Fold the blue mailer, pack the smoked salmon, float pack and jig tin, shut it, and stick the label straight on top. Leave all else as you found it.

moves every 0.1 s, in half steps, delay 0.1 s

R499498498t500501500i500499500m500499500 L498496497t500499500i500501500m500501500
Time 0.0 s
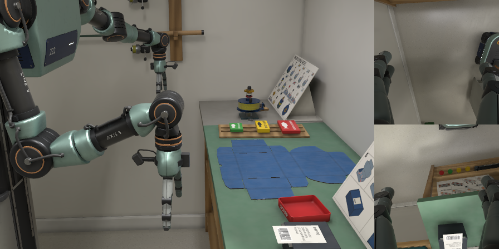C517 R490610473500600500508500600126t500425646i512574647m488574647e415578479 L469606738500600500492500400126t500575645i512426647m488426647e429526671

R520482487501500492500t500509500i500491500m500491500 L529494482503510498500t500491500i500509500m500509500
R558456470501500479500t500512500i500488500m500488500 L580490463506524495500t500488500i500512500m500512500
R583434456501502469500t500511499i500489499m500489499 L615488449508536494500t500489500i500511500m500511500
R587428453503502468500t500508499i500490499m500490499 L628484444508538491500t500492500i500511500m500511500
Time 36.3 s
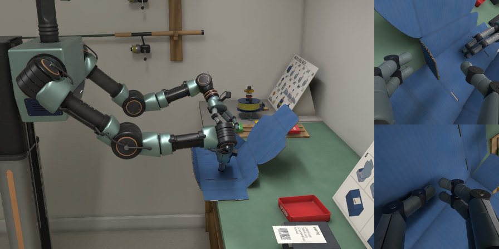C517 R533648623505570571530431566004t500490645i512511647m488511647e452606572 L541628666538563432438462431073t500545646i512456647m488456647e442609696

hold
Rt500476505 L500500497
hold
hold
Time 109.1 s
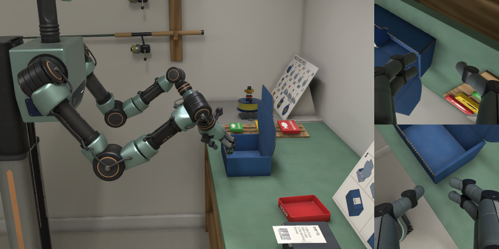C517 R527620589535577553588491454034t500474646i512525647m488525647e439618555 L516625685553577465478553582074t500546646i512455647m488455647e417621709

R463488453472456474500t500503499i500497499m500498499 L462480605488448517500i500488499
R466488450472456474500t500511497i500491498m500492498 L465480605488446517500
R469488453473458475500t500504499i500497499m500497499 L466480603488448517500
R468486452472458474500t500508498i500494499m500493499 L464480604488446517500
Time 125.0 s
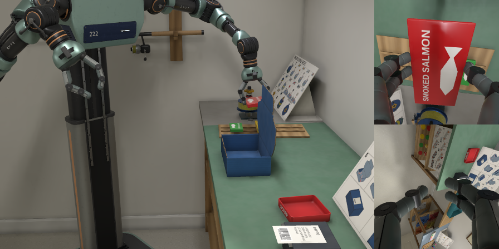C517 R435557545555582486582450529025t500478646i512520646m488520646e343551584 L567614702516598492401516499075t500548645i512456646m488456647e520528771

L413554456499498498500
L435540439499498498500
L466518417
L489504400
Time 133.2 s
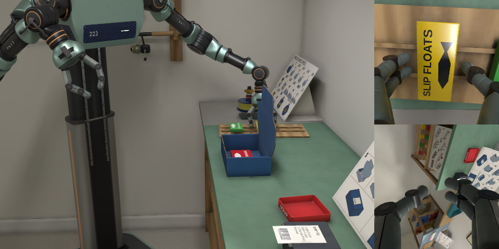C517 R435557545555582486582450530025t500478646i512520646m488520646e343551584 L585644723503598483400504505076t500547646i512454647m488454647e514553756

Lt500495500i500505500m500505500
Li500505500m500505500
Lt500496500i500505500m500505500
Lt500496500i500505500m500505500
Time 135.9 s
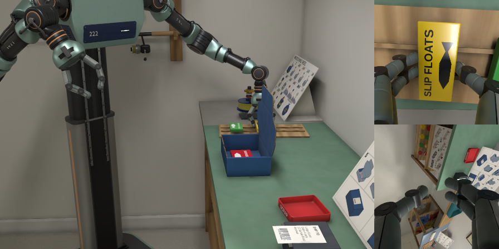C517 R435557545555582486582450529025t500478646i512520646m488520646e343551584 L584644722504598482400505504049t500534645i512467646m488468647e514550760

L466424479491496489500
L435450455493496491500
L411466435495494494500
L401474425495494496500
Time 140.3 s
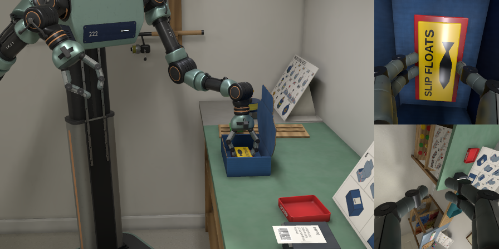C517 R434557545555582486581450529025t500478646i512520646m488520646e342551584 L553644636504598483400504498054t500536646i512465647m488466647e495576703

Lt500507500i500492500m500492500
Lt500509500i500490500m500490500
hold
hold
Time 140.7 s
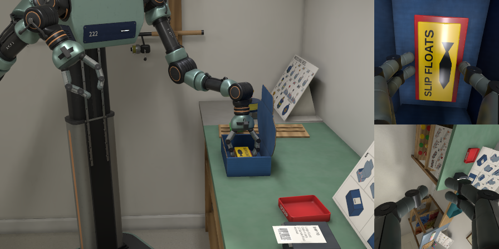C517 R435557545555582486581450529025t500478646i512520646m488520646e342551584 L553644636504598483400504498072t500545646i512456647m488456647e495576703

hold
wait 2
L500460503t500502500i500498500m500498500
L498426507
L499424531503500498500i500499500
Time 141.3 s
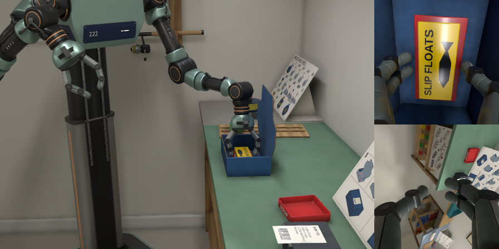C517 R435557545555582486582450529025t500478646i512520646m488520646e342551584 L553638636504598483400504498076t500547646i512454647m488454647e495576704

L496444564508500497500
L496466596511500494500
L497480621512500493500
L496490629515498493500
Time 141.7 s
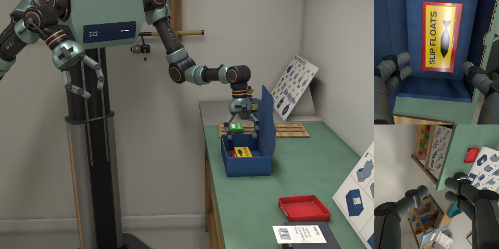C517 R435557545555582486581450529025t500478646i512520646m488520646e342551584 L552628651508599488400508498077t500548646i512454647m488453647e495577720

L495490630515498493500
L497488626514500492500
L497488626514500492500
L495492630515500493500
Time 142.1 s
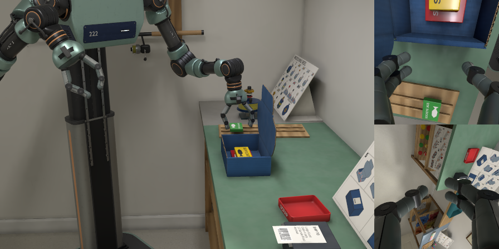C517 R435557545555582486581450529025t500478646i512520646m488520646e343551584 L552626678514599498401514498077t500548646i512454647m488453647e498570747

L499496627512500496500
L505510628510504500500
L509524627508506507500
L513532624505506509500
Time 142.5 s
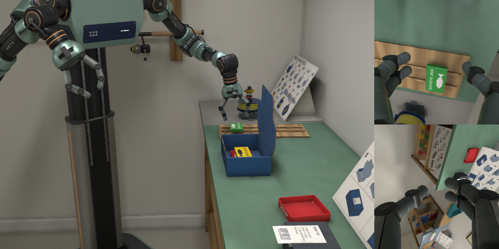C517 R435557545555582486581450530025t500478646i512520646m488520646e343551584 L552627705516598506401516501077t500548646i512454647m488453647e507547770

L515530617505508509500
L508516572
L502504526
hold
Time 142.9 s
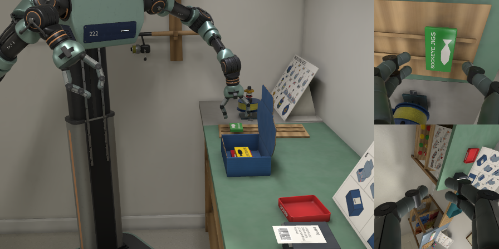C517 R435557545555582486582450530025t500478646i512520646m488520646e343551584 L555632724512599508401511506077t500548646i512454647m488453647e515529775

hold
hold
hold
L497498502
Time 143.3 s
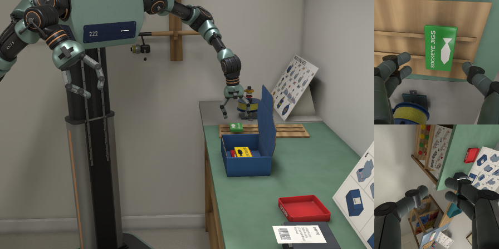C517 R435557545555582486582450529025t500478646i512520646m488520646e343551584 L555632724511599508401511506077t500548646i512454647m488453647e514529775

hold
hold
L497498500
hold
hold
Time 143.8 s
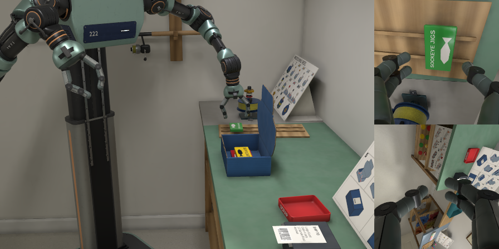C517 R435557545555582486582450529025t500478646i512520646m488520646e343551584 L554632724511599508401511506077t500548646i512454647m488453647e514529775

L501520502502500506500
L502546499505498509500
L496556495506498511500
L498548497506500508500
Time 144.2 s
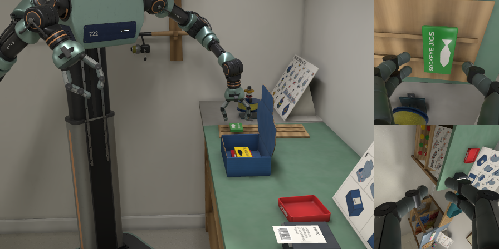C517 R435557545555582486582450530025t500478646i512520646m488520646e343551584 L555639724507599510400506505077t500548646i512454647m488453647e506546772

L498534497505500504500
L497514500503500500500
hold
hold
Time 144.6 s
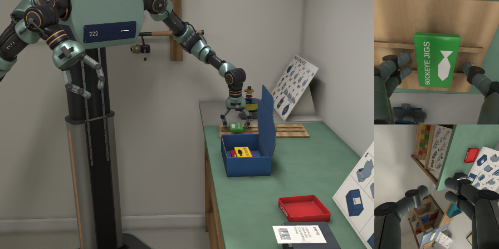C517 R435557545555582486582450529025t500478646i512520646m488520646e343551584 L554645723504599513400503505077t500548646i512454647m488453647e503553768

L498498501500500500500
L498498501
hold
Lt500495500i500505500m500505500
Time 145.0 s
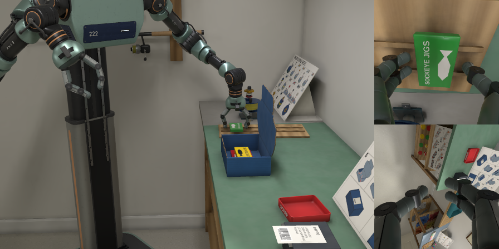C517 R435557545555582486582450529025t500478646i512520646m488520646e343551584 L554645723504599513400503505077t500548646i512454647m488453647e503553768

hold
Li500505500m500505500
Lt500496500i500505500m500505500
Lt500496500i500505500m500505500
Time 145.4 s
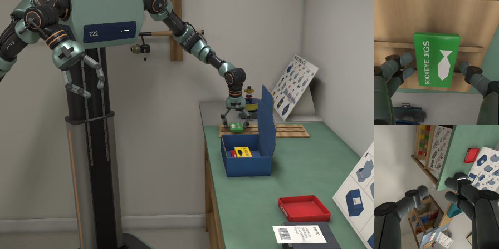C517 R435557545555582486582450529025t500478646i512520646m488520646e343551584 L554645723504599513400503505066t500543646i512459647m488459647e503553768

Lt500495500i500505500m500505500
Lt500495500i500505500m500505500
Lt500495500i500505500m500505500
Lt500495500i500505500m500505500
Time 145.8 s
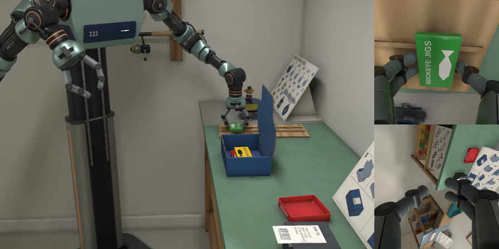C517 R435557545555582486582450529025t500478646i512520646m488520646e343551584 L554645723504599513400503505055t500537646i512465647m488465647e503553768

Lt500498500i500501500m500502500
Lt500493499i500505499m500505499
Lt500488497i500509498m500509498
Lt500486497i500510498m500510498
Lt500485497i500511498m500511498
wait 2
L500466503496500495500
L500432503491500489500
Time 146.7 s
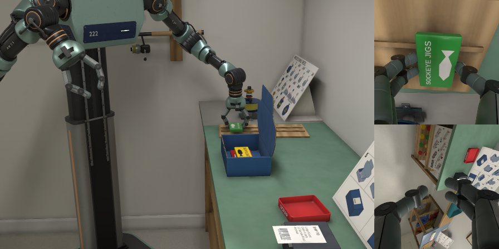C517 R435557545555582486582450529025t500478646i512520646m488520646e343551584 L555642723505599513400504505053t500536645i512466646m488466647e504550770

L494426479490500487500
L486438443493498491500
L484452411494496492500
L486460394494494492500
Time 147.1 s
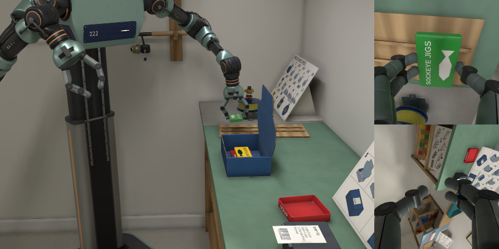C517 R435557545555582486582450530025t500478646i512520646m488520646e343551584 L553630713513599507401512503053t500536645i512466646m488466647e509541773

L488468386497494492500
L489476385498494494500
L492486382
L495496380
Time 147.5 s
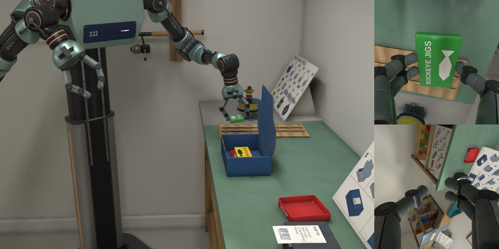C517 R435557545555582486582450530025t500478646i512520646m488520646e343551584 L551625688516599505401516499053t500536645i512466646m488466647e499567752

L497500381
L498500380
L498500380
L497500381
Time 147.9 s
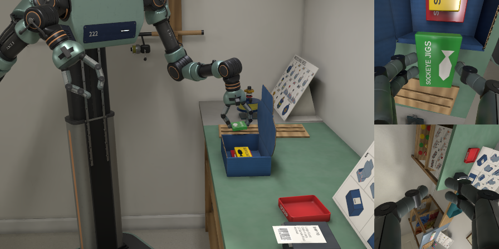C517 R435557545555582486582450529025t500478646i512520646m488520646e343551584 L551625662516599506401516499053t500536645i512466646m488466647e491579720

L498500383
L499500384
L500498412
L499498460
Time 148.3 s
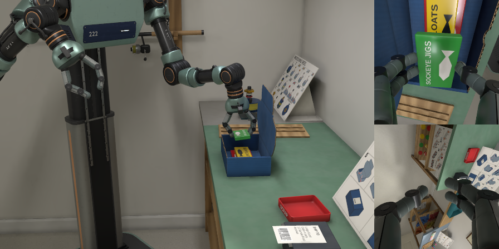C517 R435557544555582486582450529025t500478646i512520646m488520646e342551584 L551625639516599506401516499053t500536645i512466646m488466647e489576695

hold
hold
L499498506
L500498503499500498500
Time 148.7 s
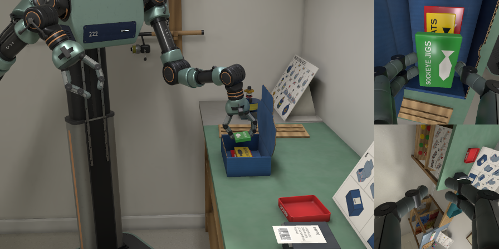C517 R434557545555582486582450530025t500478646i512520646m488520646e342551584 L551625638516599506401516499053t500536645i512466646m488466647e489576695

L502506499500500500500
L508528491506500511500
L512552483512498519500
L512556486512498519500
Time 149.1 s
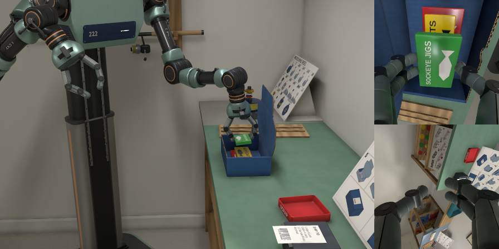C517 R434557545555582486581450529025t500478646i512520646m488520646e342551584 L552632636510599510401510499053t500536645i512466646m488466647e493572690

L507548492507498512500
L503528500502500506500
L500512503
hold
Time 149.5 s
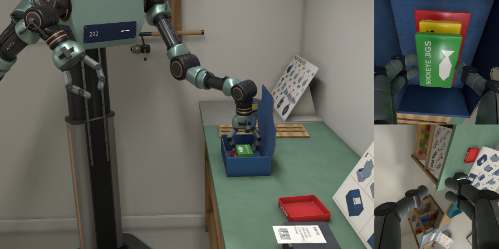C517 R435557545555582486582450529025t500478646i512520646m488520646e342551584 L553639635504599514400504499053t500536645i512466646m488466647e497569686

hold
hold
hold
hold
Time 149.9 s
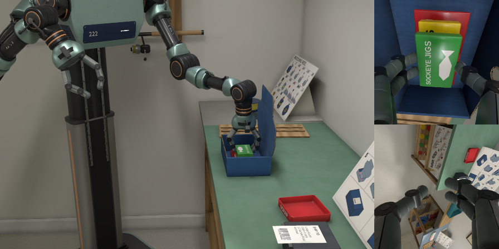C517 R435557545555582486581450529025t500478646i512520646m488520646e342551584 L553639635504599513400504499053t500536645i512466646m488466647e497569686

L501498502
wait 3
Lt500490498i500508499m500508499
Lt500497500i500502500m500502500
Lt500501500i500499500m500499500
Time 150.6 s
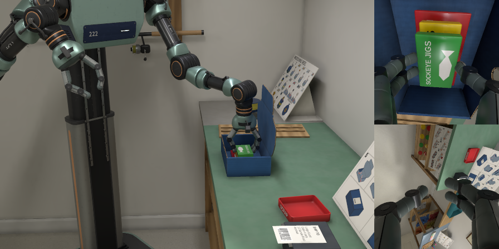C517 R435557545555582486582450529025t500478646i512520646m488520646e342551584 L553639635504599513400504499054t500536645i512465647m488465647e498568685

Lt500502500i500498500m500498500
Lt500503500i500497500m500497500
Lt500504500i500496500m500496500
Lt500510500i500490500m500490500
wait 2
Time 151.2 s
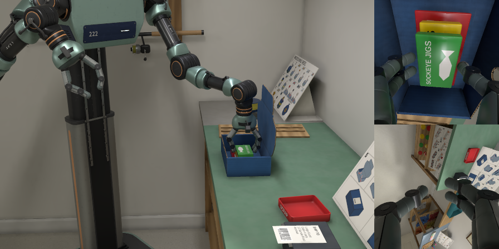C517 R435557545555582486581450529025t500478646i512520646m488520646e342551584 L553639635504599513400504499070t500544646i512457647m488457647e498568685

Lt500502500
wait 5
L498496504
hold
hold
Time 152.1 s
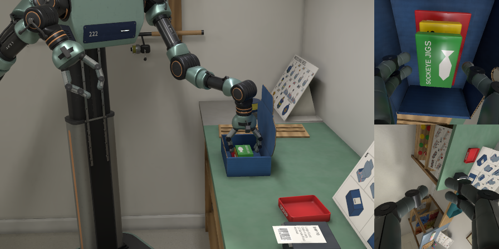C517 R435557545555582486581450529025t500478646i512520646m488520646e342551584 L553639635504599513400504499077t500548646i512454647m488454647e497569686

L500494503t500499500i500501500m500501500
L500464503t500490500i500509500m500509500
L498432504499504498500t500488500i500512500m500512500
L495426506495524494500t500489500i500512500m500512500
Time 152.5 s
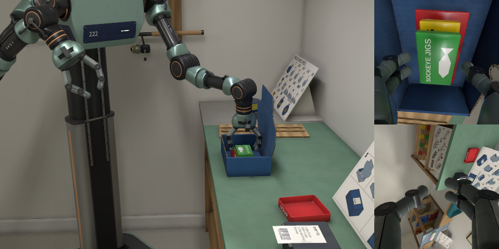C517 R435557545555582486582450529025t500478646i512520646m488520646e342551584 L553634635504599513400504499067t500543646i512458647m488458647e497570687

L493434511493542491500t500488500i500512500m500512500
L494440512490552487500t500488500i500512500m500512500
L494442512490554487500t500488500i500512500m500512500
L494442512492556486500t500497499i500503499m500503499
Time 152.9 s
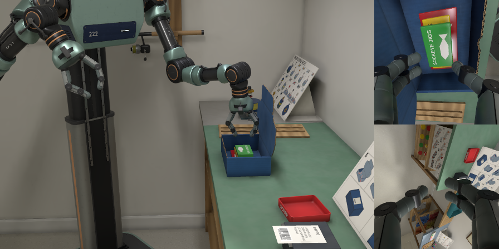C517 R434557545555582486581450529025t500478646i512520646m488520646e342551584 L552620636515599504405513529038t500528646i512473647m488473647e491575694

L496444511492554486500t500493498i500506499m500506499
L496444511490552487500t500498500i500501500m500501500
L496444511490552487500t500494499i500505499m500505499
L496444511490554487500t500500501i500501501m500501501
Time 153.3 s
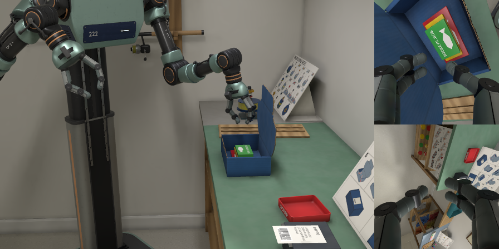C517 R434557545555582486581450529025t500478646i512520646m488520646e342551584 L551608638523597490425525561027t500522645i512478646m488478646e489578703

L497442512490554487500t500497500i500502500m500503500
L497442512490554487500t500501501i500499501m500499501
L497444512489554489500i500500501m500499500
L497444512489554489500i500500501m500499500
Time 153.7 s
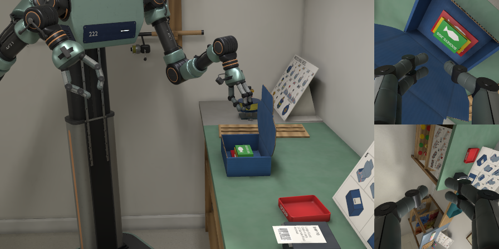C517 R434557545555582486581450529025t500478646i512520646m488520646e342551584 L551596639525593473458536583024t500520645i512479647m488480647e495577714

L499444511489552486500t500501500i500501500
L499442511489554486500
L497442512490554487500
L496440511490554487500
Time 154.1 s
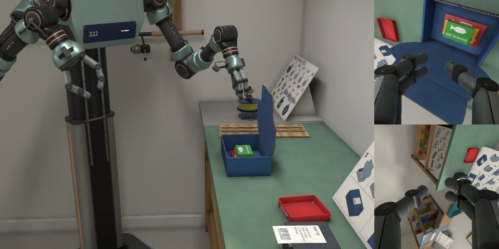C517 R435557545555582486581450529025t500478646i512520646m488520646e342551584 L550584641521588457496545589025t500521646i512480647m488479647e507570729

L496442511489554489500
L497442510489554489500
L499446511489550489500
L499464508492532493500
